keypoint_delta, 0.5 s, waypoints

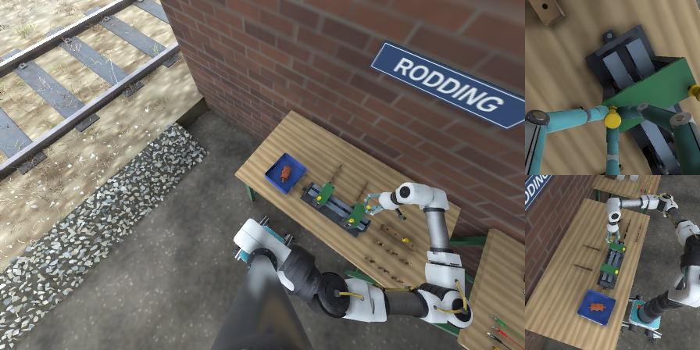R 563 946 180, -5 100 0, -99 -5 13, 9, tips 0 -11 199, 9 6 199, -9 6 200. Base. Camera 1120, -1 93 36, 100 1 0

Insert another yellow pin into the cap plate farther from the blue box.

R501515500489499501507500498t500501501i498496501m504498499 B500500500
